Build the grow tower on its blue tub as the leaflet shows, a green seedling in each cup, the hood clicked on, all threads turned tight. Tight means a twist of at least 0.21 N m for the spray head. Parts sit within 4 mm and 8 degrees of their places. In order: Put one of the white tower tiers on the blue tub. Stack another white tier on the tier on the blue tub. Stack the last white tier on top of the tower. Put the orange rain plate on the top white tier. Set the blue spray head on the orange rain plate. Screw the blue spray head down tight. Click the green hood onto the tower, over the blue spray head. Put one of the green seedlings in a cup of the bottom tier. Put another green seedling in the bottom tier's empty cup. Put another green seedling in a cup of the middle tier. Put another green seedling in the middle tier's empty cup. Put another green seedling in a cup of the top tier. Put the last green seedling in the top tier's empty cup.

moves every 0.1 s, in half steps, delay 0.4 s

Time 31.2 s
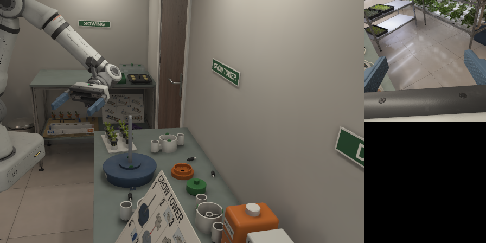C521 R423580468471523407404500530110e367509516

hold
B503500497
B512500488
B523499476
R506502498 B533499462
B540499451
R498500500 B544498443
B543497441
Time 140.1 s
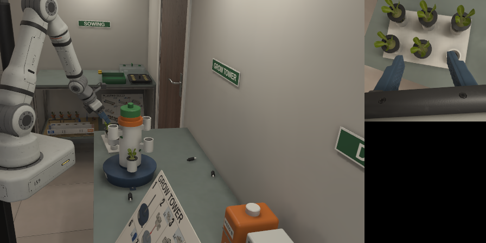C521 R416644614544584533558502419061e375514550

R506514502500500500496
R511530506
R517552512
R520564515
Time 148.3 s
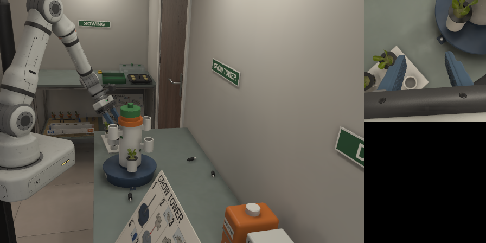C521 R434639589555582486476499403057e379514549

R456512578500458500500
R456512576500458500500
R457512574502460501500
R457510574502460501500
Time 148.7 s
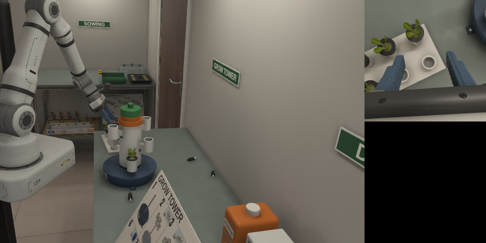C521 R426641603556583501501500400059e376516553

R458510570500462500500
R465508558501468498500
R475506540500476500500
R486504523502486501500
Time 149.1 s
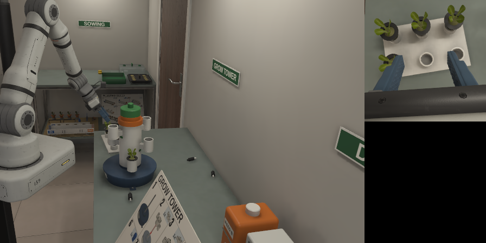C521 R416644620553583518533500406062e373518558

R494500511502494501500
hold
hold
hold
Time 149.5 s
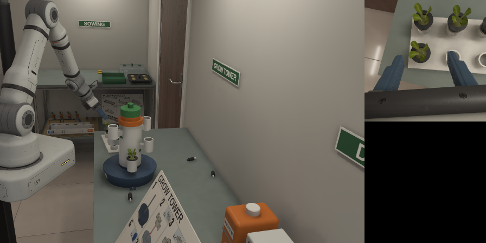C521 R409646632548582530553499415062e371520562

hold
R505514504500500500495
R508530507
R515552512
R521564514
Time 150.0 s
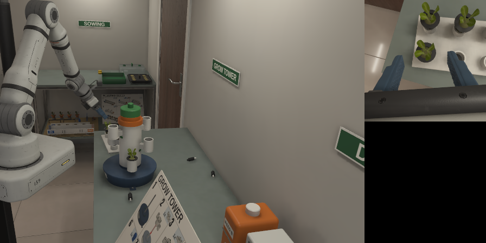C521 R409646633547582532555500417062e371521562

R521568514
R519560513
R514544509
R509528505
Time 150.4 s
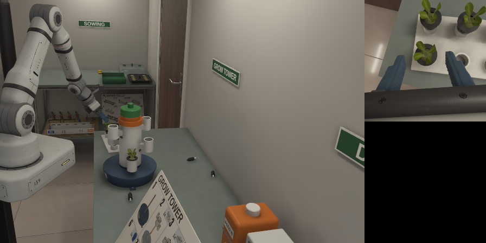C521 R411653635547582531555500417057e373524567

R505512504
hold
R500500500
hold
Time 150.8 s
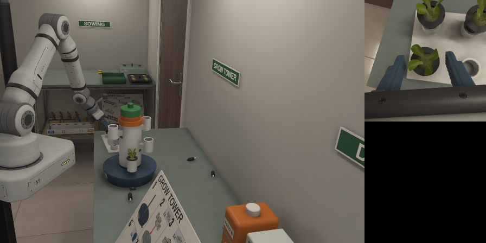C521 R414664637547582531555500417057e376532576

hold
R500500500500500500479
hold
hold
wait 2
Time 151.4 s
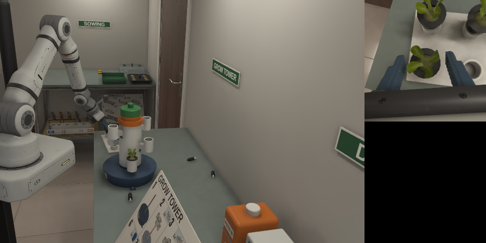C521 R415665637547582532555500417057e377534577

hold
R500490500
R500472500
R503450497500498500500
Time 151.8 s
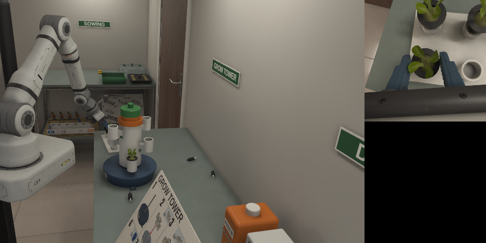C521 R415665637547582532555500417039e377534577

R507432492500496500500
R521424482499486502500
R537422466497474501500
R554426449497466501500
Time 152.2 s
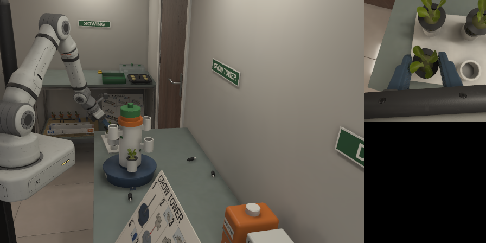C521 R415661637547582532555500417037e377532576

R562430443497462501500
R569436442499460502500
R576444440500460500500
R580456435500460500500
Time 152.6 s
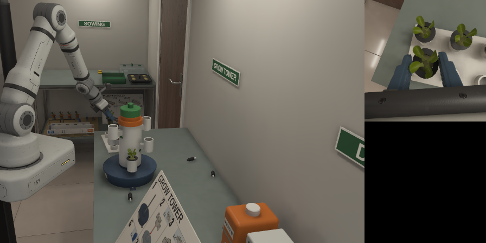C521 R420647633542583537565500424037e378522564

R583464434503460499500
R585468434505460498500
R587470433503460497500
R585472432501460496500
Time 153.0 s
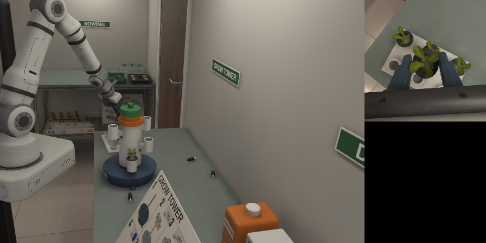C521 R434634621530583546584500445037e384514546

R584476430501460498500
R584476430501460498500
R585474428500460500500
R581474425498460499500
